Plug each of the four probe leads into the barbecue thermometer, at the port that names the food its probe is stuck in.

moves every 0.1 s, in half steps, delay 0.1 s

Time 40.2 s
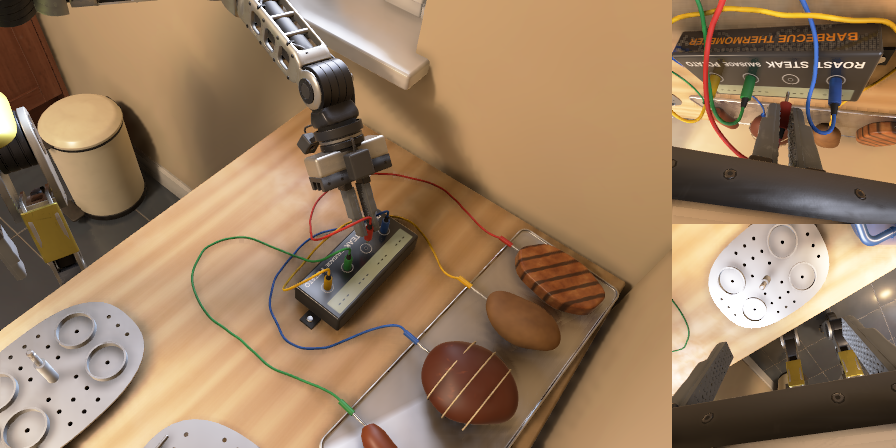C553 R413627322500600500413500450110e342583317 L526658369532575442587501550011e463606457

hold
hold
L499504502499500502500
L500510500
L502512501
L500512500
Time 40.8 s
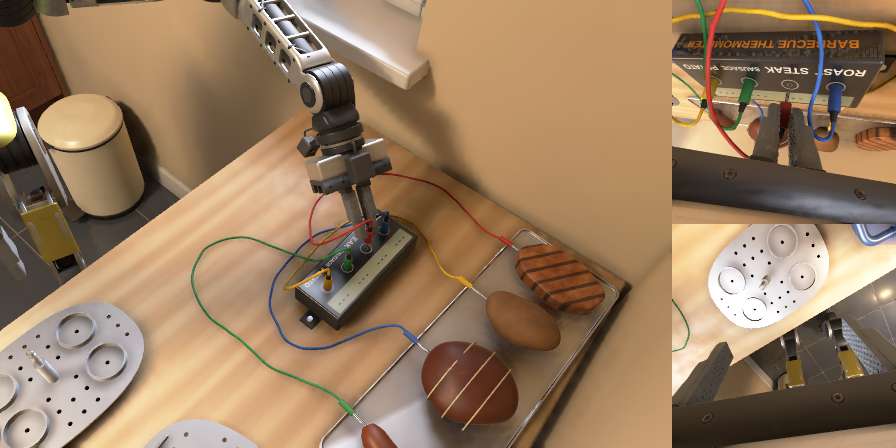C553 R413627322500600500413500450110e342583317 L526660369532575442586502550011e464607457

L498514499
L498514499
L499514502
L499520502
L497524501500500500500
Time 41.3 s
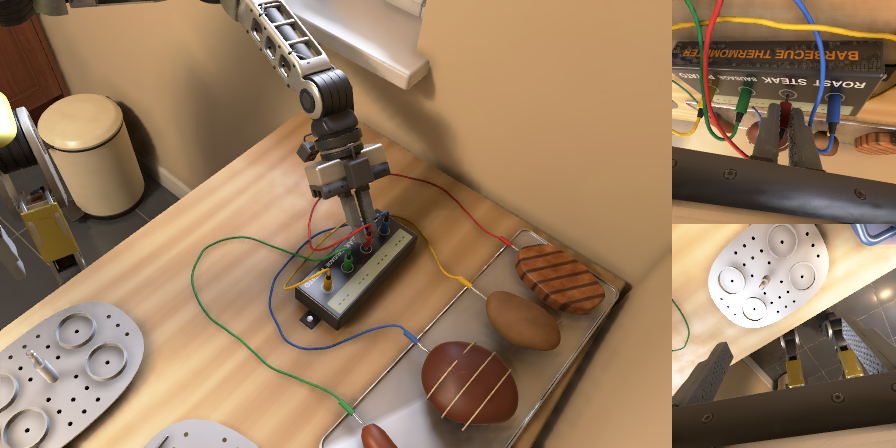C553 R413627322500600500413500450110e342583317 L526662370532574441586502550011e464607456

L496524502
L496526502
L496530502
L495534504
hold
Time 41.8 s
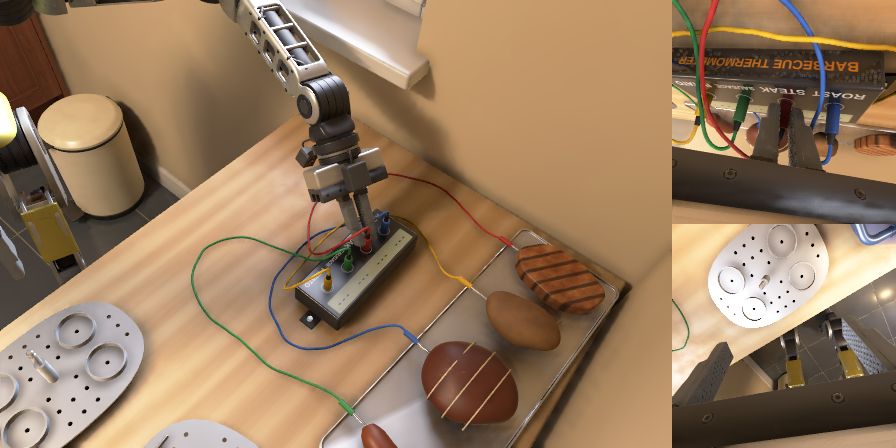C553 R413627322500600500413500450110e342583317 L526665370534572440586502551011e463607457

L497514501
L498500499
L499498497
hold
hold
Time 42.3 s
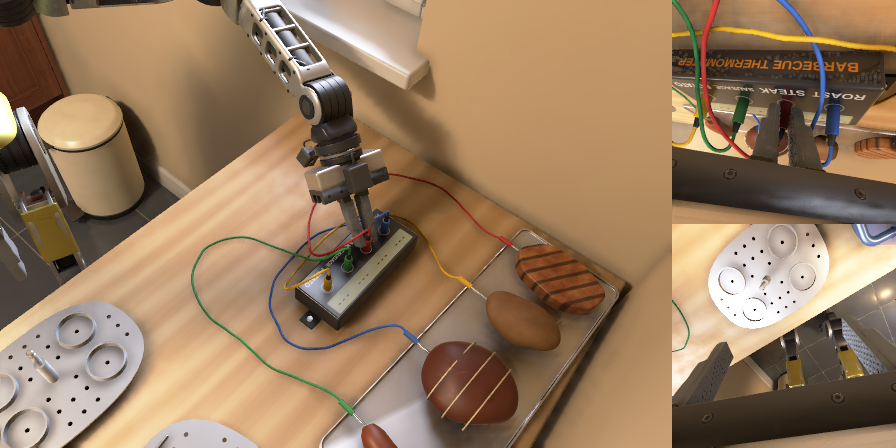C553 R413628322500600500413500450110e342583317 L526665370533574441586502551011e464608456

hold
hold
hold
L500498500500500500516
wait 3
L497492508
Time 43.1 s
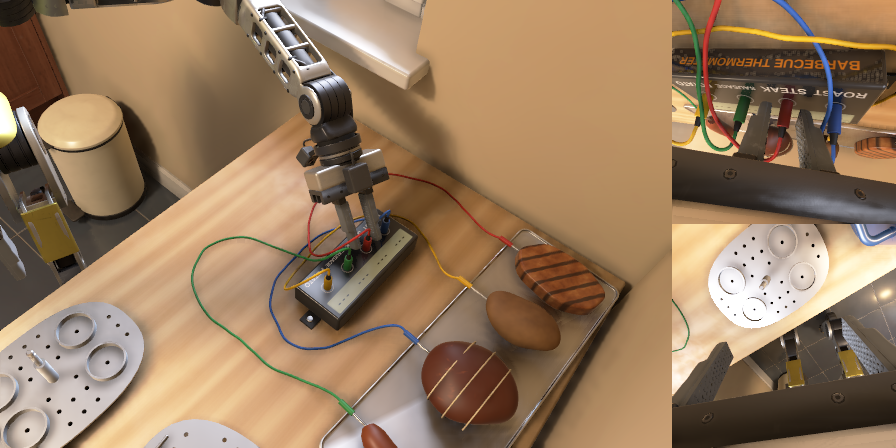C553 R413627322500600500413500450110e342583317 L526664369532574441586502551026e464608456

L491476516
L486458524500500500524
L484446530
L483434532
L485418529e482478536
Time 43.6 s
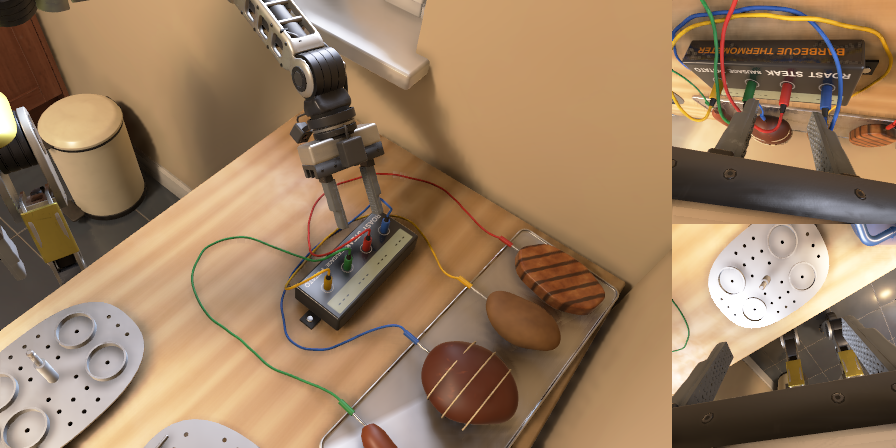C553 R413627322500600500413500450110e342583317 L524656374533574442586502551050e461603462

L487422523e486486527
L490440515e490494518
L496464509
hold
L500498500
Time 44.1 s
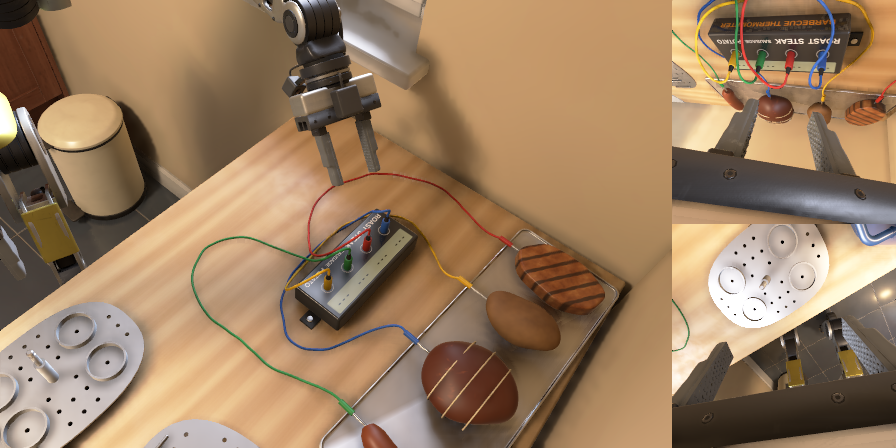C553 R413627322500600500413500450110e342584317 L520639380533574442586502551050e458599468

hold
hold
hold
hold
hold
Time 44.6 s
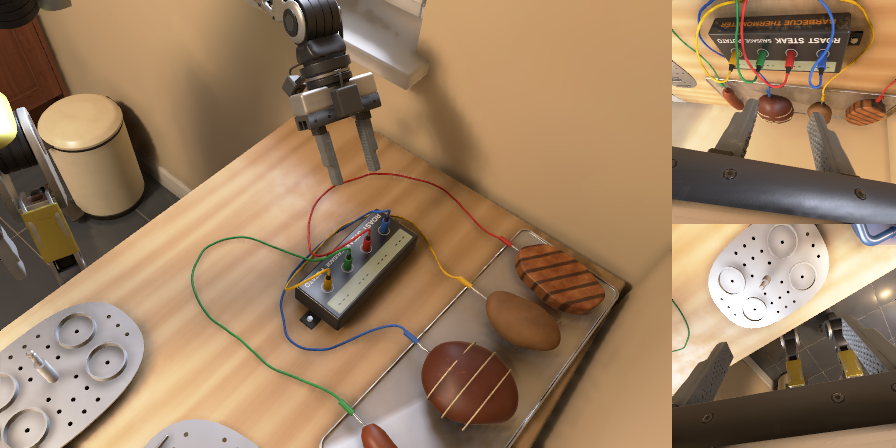C553 R413627322500600500413500450110e342584317 L520639380532574442586502551050e458599468

hold
hold
hold
hold
hold
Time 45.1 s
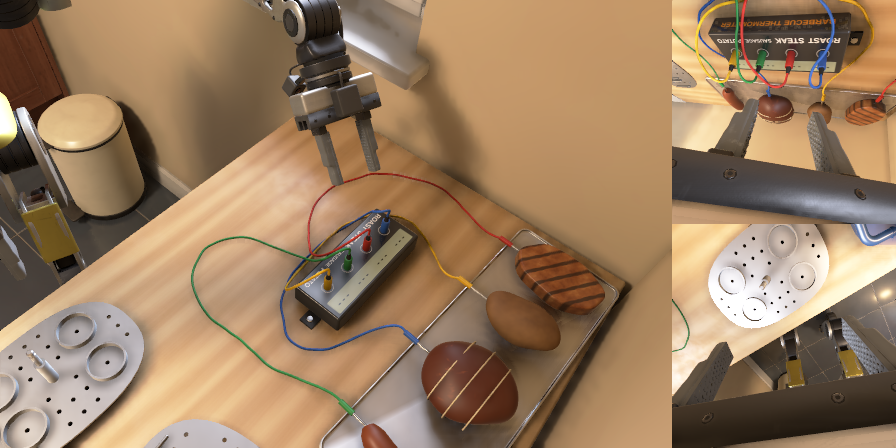C553 R413627322500600500413500450110e342584317 L520639380532574442586502551050e458599468

done
